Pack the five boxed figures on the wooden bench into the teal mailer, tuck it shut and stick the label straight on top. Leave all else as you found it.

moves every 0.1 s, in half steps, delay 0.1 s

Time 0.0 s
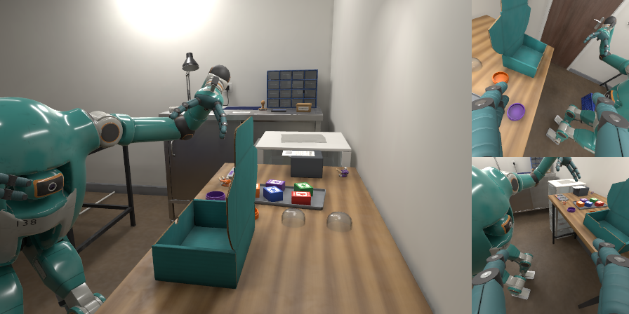C514 R394542388541545579590498456126t500425646i512574647m488574647e317569343 L474533487477556420406466503126t500575645i512426647m488426647e449550575

hold
R500494500e496490499 L500494500
R499478502e490468497 L499478502e509498487
R499460502498500499500e487450498 L499460502498500499500e515492479
R500450500e488440499 L499450502e513478479
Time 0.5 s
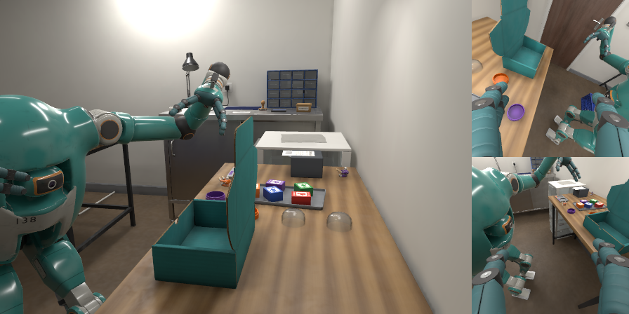C514 R394537388541545579590497456126t500425646i512574647m488574647e316562343 L474528487477555420406466504126t500575645i512426647m488426647e451548572

R500448500e490440500 L499448502e509466484
R500454500e490446503 L500454500e507466488
R500466500e488454506 L501466498e503470490
R501484498502500501500e489470509 L502484497e500484490
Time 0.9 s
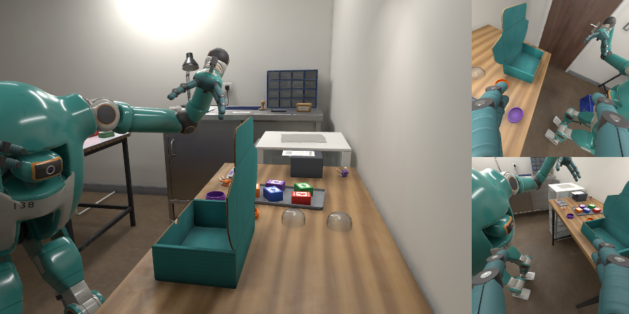C514 R394527388541546579590497456126t500425646i512574647m488574647e314550343 L474518487477555420406466504126t500575645i512426647m488426647e452541569

R501498498e494488505 L501500498502500501500e500498493
R501504498 Le502500497
hold
L500494500
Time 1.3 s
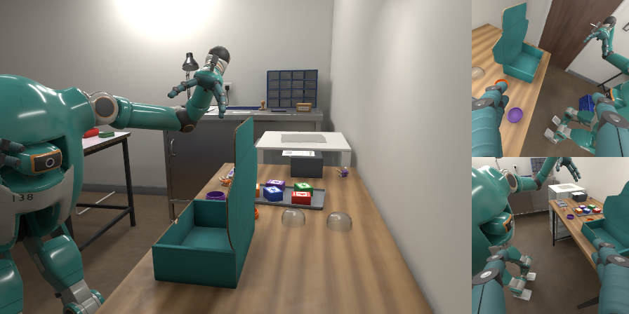C514 R394527388540545579590498456126t500425646i512574647m488574647e313549344 L474518487477556420406466504126t500575645i512426647m488426647e452541568

hold
B501501503
B506503515
L502500501 B513506531
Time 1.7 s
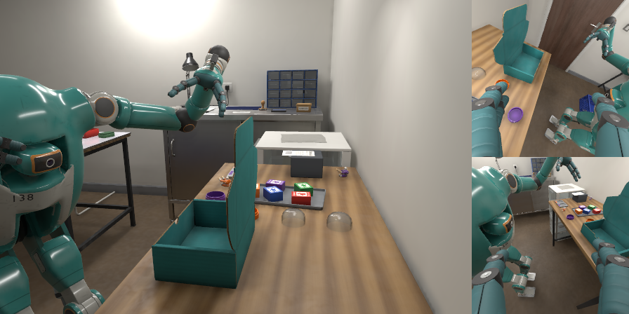C514 R397527389539545580590497457126t500425646i512574647m488574647e316549343 L475517489478556420406466502126t500575645i512426647m488426647e452541570

B519510547
B524513558
B526514564
B526514565
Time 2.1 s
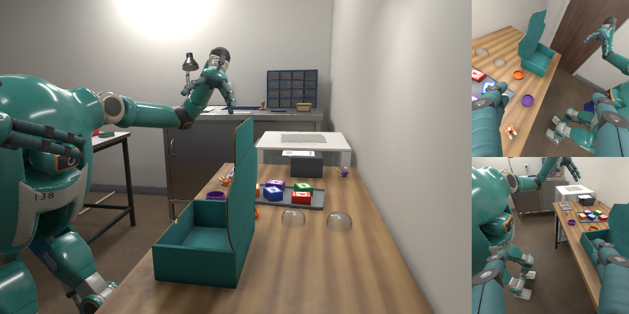C514 R423527398525545585596498473126t500425646i512574647m488574647e351548340 L483518510492556417407466486126t500575645i512426647m488426647e446541586

B523513560
B519510550
B514507536
B508504520
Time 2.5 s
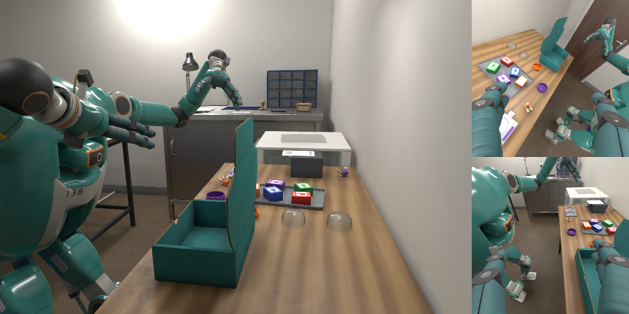C514 R445527411511545588599498488126t500425646i512574647m488574647e382548342 L487518531505555417410466472126t500575645i512426647m488426647e438541600

hold
hold
hold
hold
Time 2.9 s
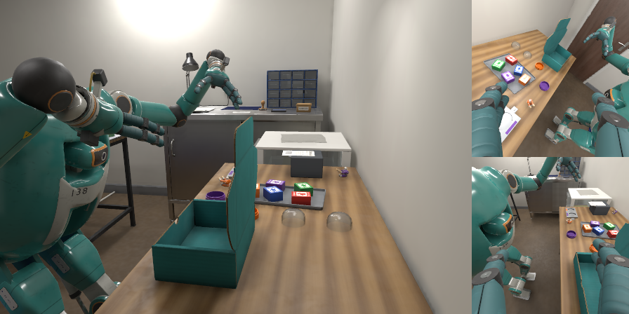C514 R445527412511545588599498489126t500425646i512574647m488574647e384548342 L486518532506556417411466471126t500575645i512426647m488426647e438541601

hold
hold
hold
L515512483504500498500t500496500i500504500m500504500
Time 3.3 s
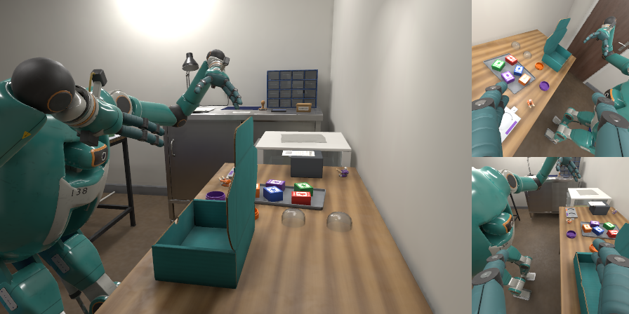C514 R446527412511545588599498489126t500425646i512574647m488574647e384548342 L486518532506556417411466471126t500575645i512426647m488426647e438541601

L533524462510502497500t500488500i500512500m500512500
L547536443515502496500t500488500i500512500m500512500
L557544432519502494500t500490500i500511500m500511500
L562548429520502493500t500493500i500511500m500511500
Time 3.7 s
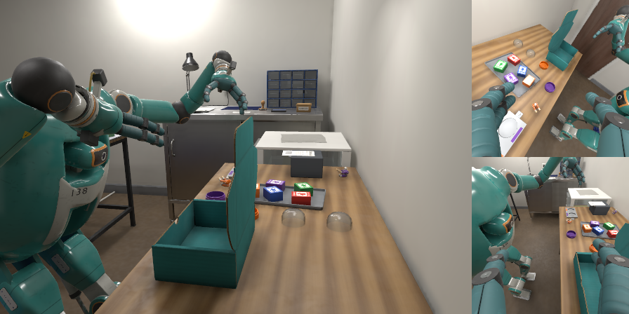C514 R446527412511545588599498489126t500425646i512574647m488574647e384548342 L496525521506564423409472469106t500562646i512439647m488439647e444535598

L565548428519502491500t500495500i500511500m500511500e559482456
L564548426519502491500t500495500i500511500m500511500e566496444
L563548424520502493500t500494500i500511500m500511500e568502434
L564548426520500493500t500492500i500511500m500511500
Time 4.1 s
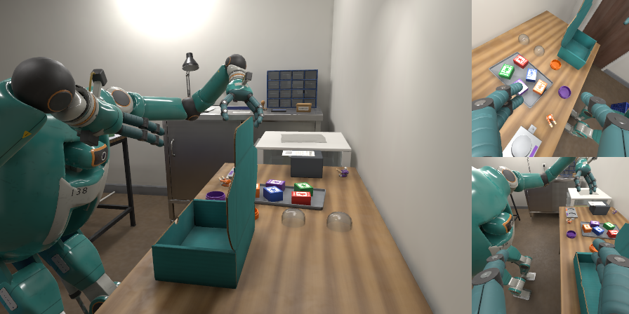C514 R446527412511545588599498489126t500425646i512574647m488574647e384548342 L509536505508575434407482468086t500555646i512453647m488453647e458533586

L564548426519500491500t500492500i500511500m500511500
L563550424520502493500t500491500i500505500m500505500
L559552426520502493500t500491500i500505500m500505500
L546564440520502493500t500491500i500504500m500504500
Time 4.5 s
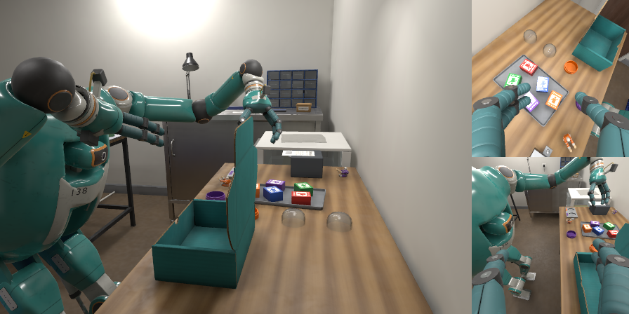C514 R446527412511545588599498489126t500425646i512574647m488574647e384548342 L523547489511583446406492468066t500545646i512462647m488462647e470533569

L532576456518502493500t500491500
L516568475514502495500t500494499i500508499m500508499
L507550488511500495500t500498500i500501500m500501500
L502528497t500499500i500499500m500499500
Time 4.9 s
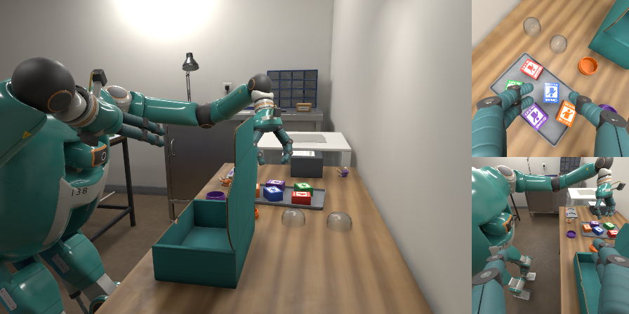C514 R446527412511545588599498489126t500425646i512574647m488574647e384548342 L527562483514588456405499469052t500537646i512468646m488468646e473537561

L498514499
hold
hold
hold
L499518494
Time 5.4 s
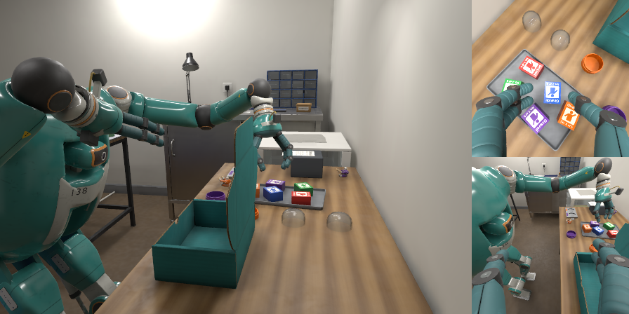C514 R446527412511545588599498489126t500425646i512574647m488574647e384548342 L527563483514589456405500468054t500537646i512465647m488465647e473538561

L498536489
L496548485
L497552488502502501500
L499548492
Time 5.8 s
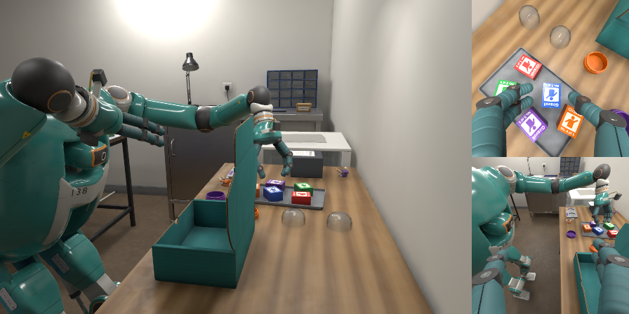C514 R446527412511545588599498489126t500425646i512574647m488574647e384548342 L527572480514589456405500469054t500537646i512465647m488465647e472542560

L501542496
L500534497
L500524500
L500514500
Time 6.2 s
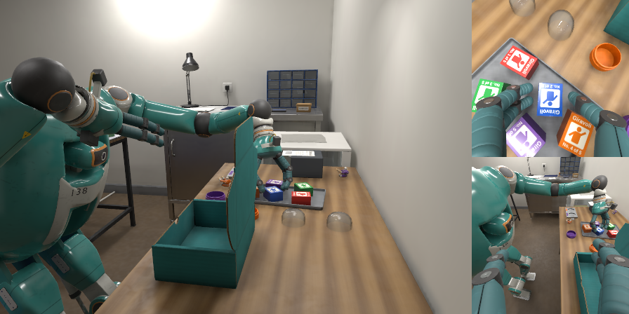C514 R446527412511545588599498489126t500425646i512574647m488574647e384548342 L527580479514589456405499469054t500537646i512465647m488465647e471545560

hold
hold
hold
Lt500491500i500509500m500509500
Lt500488500i500512500m500512500
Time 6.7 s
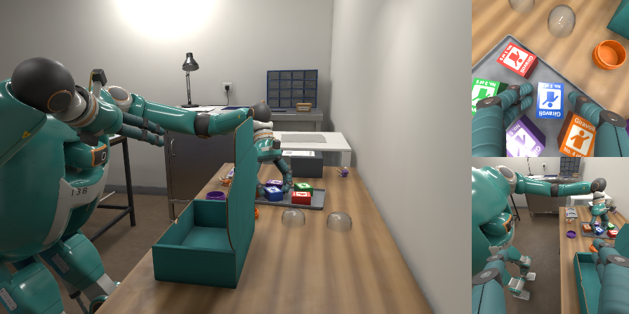C514 R446527412511545588599498489126t500425646i512574647m488574647e384548342 L527581479514589456405500469051t500535646i512467647m488467647e471546560

Lt500487500i500512500m500512500
Lt500497500i500501500m500501500
Lt500496498i500502499m500502499
Lt500493497i500505498m500505498
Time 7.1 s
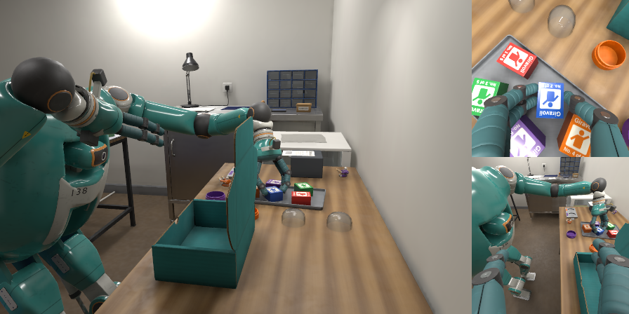C514 R446527412511545588599498489126t500425646i512574647m488574647e384548342 L527581479514589456405500469037t500527646i512473647m488473647e471546560

Lt500491497i500507498m500507498
hold
Li500507498m500507498
Lt500491498
L500486500
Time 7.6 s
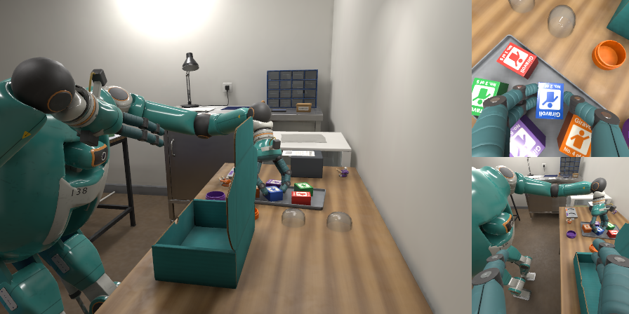C514 R446527412511545588599498489126t500425646i512574647m488574647e384548342 L527581479514589456405500469035t500527645i512474646m488474646e471546560

L500460500
L490442490
L473436473500506500500
L455446453500510500500e512488477
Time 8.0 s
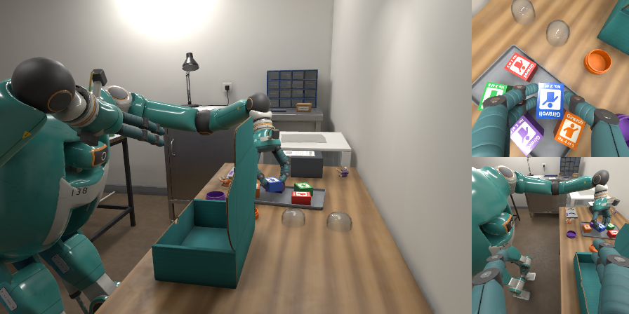C514 R446527412511545588599498489126t500425646i512574647m488574647e384548342 L524570477513589456404500471035t500526645i512474646m488474646e473541559

L437462434500514500500
L428476425500516500500
L426478421500518500500
L430480419500518500500
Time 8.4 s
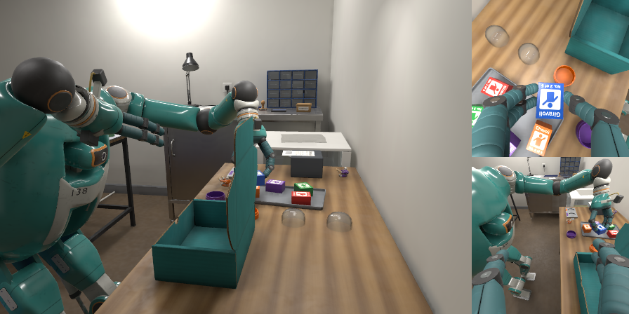C514 R446527412511545588599498489126t500425646i512574647m488574647e384548342 L509563461508589455402500482035t500526645i512474646m488474646e476540551

L435482416500516500500
L443486409499516502500
L453490401499518502500
L464494397500518500500
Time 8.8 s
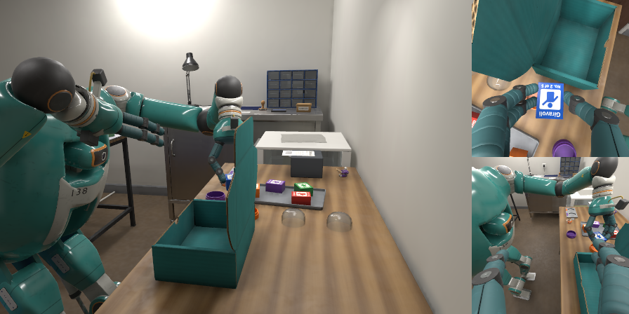C514 R446527412511545588599498489126t500425646i512574647m488574647e384548342 L496560441502589454400500495035t500526645i512474646m488474646e478538535

L472498396500516500500
L478500395500516500500
L481502394498516499500e486488398
L482502393498516499500
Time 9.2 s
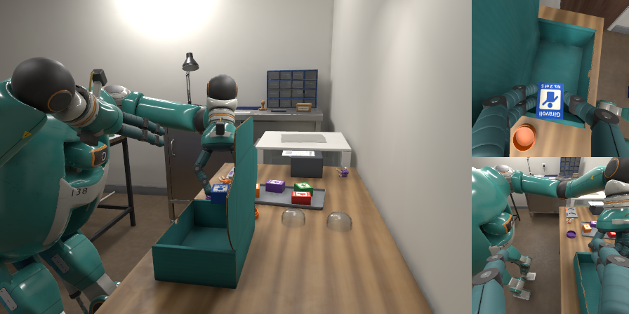C514 R446527412511545588599498489126t500425646i512574647m488574647e384548342 L490560418496589455400500508035t500526645i512474646m488474646e477535513

L482502393498516499500
L486500408498514499500
L488500435498510499500
L494500461
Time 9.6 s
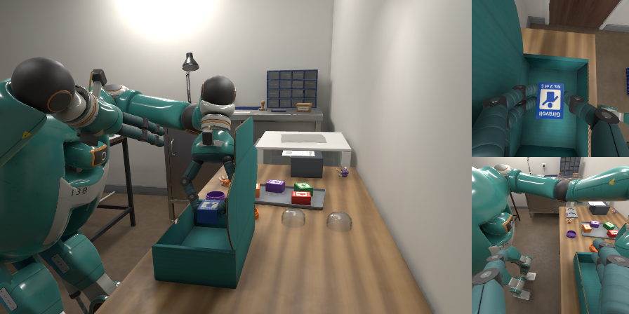C514 R446527412511545588599498489126t500425646i512574647m488574647e384548342 L486560398492589455402500518035t500526645i512474646m488474646e471529494

L499500482500502500500
L500500493
hold
hold
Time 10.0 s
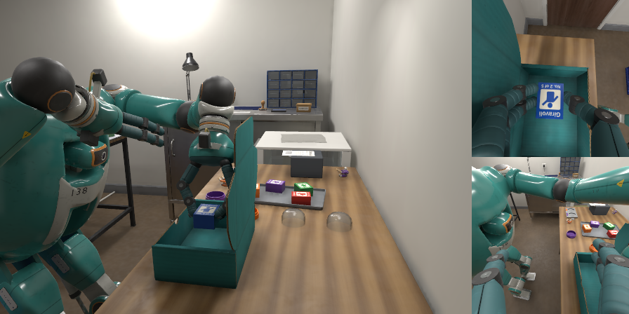C514 R446527412511545588599498489126t500425646i512574647m488574647e384548342 L486561396491589455402500519035t500526645i512474646m488474646e469528490

hold
L497522498
L492544494
L490558493
L491562491498502499500
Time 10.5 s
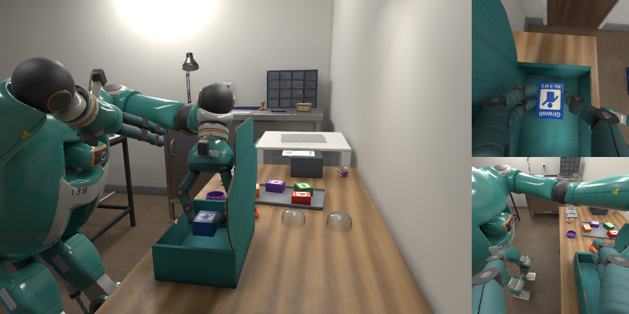C514 R446527412511545588599498489126t500425646i512574647m488574647e384548342 L485567395491589455402500519035t500526645i512474646m488474646e469533491

L494560491
L496548492
L498538493
L499528494
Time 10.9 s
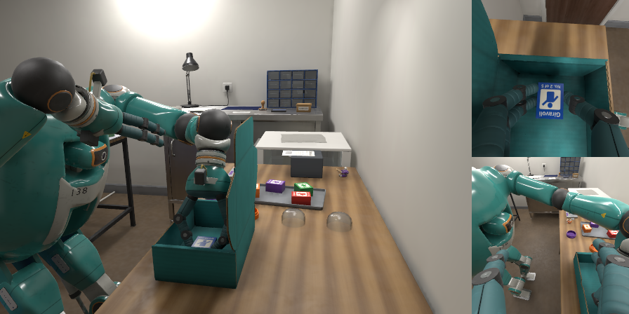C514 R446527412511545588599498489126t500425646i512574647m488574647e384548342 L483579393491589455402500520035t500526645i512474646m488474646e467538490

L500516497
hold
hold
Lt500493498i500505499m500505499
Lt500498500i500502500m500502500
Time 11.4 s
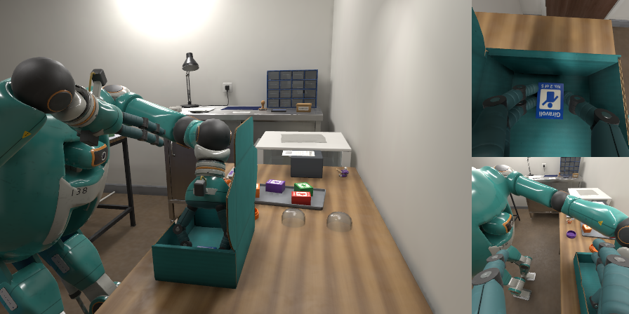C514 R446527412511545588599498489126t500425646i512574647m488574647e384548342 L483582393491589455402500520038t500528646i512473647m488473647e466539490

Lt500501500i500499500m500499500
Lt500502500i500498500m500498500
Lt500503500i500497500m500497500
Lt500504500i500496500m500496500
Lt500507500i500493500m500493500
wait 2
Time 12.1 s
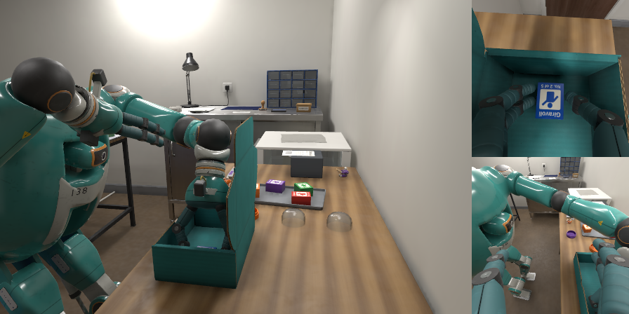C514 R446527412511545588599498489126t500425646i512574647m488574647e384548342 L483582392491589455402500520050t500534646i512467647m488467647e466539490

hold
L500496500
L500472503
L502444504
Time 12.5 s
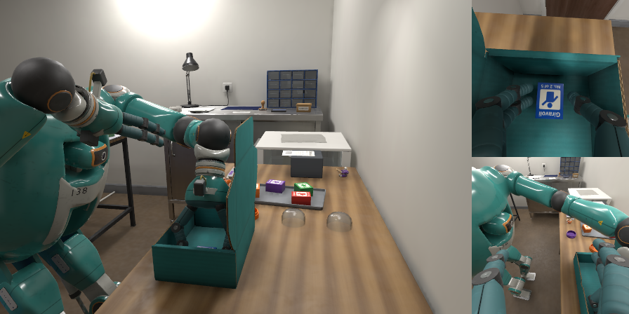C514 R446527412511545588599498489126t500425646i512574647m488574647e384548342 L483579393491589455402500520053t500536646i512465647m488465646e467538490

L502422507e508466496
L502414511502498501500
L504428535502486501500
L506450559500472500500
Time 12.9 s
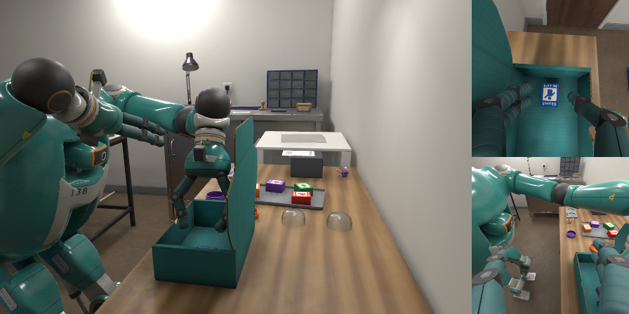C514 R446527411511545589599497489126t500425646i512574647m488574647e384548342 L484562396493589455401500516053t500536646i512465647m488465646e470531492

L509478576499466502500
L509494579500464503500
L509500579502462501500
L509500576502462501500
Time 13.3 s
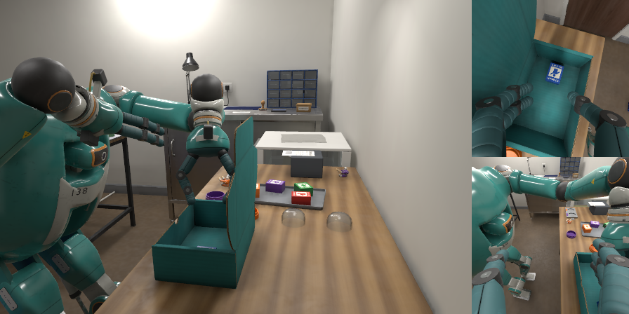C514 R446527412511545589599498489126t500425646i512574647m488574647e384549342 L487559413506589454401500488053t500536646i512465647m488465646e476534510

L509500576502462501500e511518563
L509500579502462501500e506516559
L509500579502462501500e505512561
L511498577502462501500
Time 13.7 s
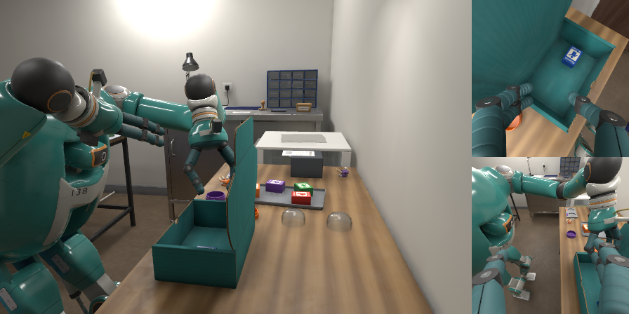C514 R446527412511545588599497489126t500425646i512574647m488574647e384548342 L489559431518589458408500460053t500536646i512465647m488465646e478537524

L509502576502462501500
L509498576500462500500
L511500577502462501500
L512500575502462501500
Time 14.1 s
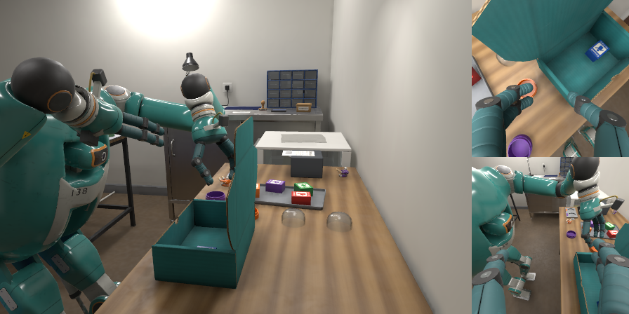C514 R446527412511545589599498489126t500425646i512574647m488574647e384549342 L492559448529589465424500435053t500536646i512465647m488465646e478538536

L515500575502464501500
L518504573502464501500e496482556
L521508570502462501500e494480555
L525510568500462500500e492478551
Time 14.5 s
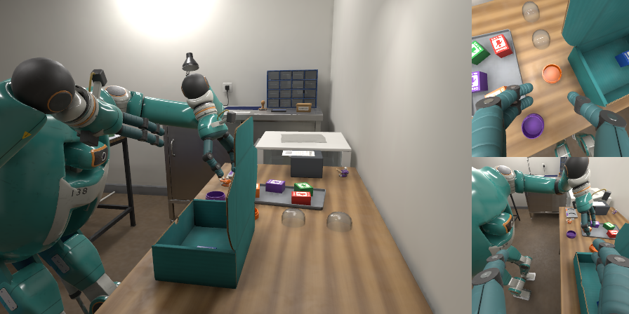C514 R446527412511545588599498489126t500425646i512574647m488574647e384549342 L496560464537589475446500416053t500536646i512465647m488465646e477536548

L530512567500462500500e489476552
L536514566502462501500e490484545
L537516564502462501500
L537520562502464501500
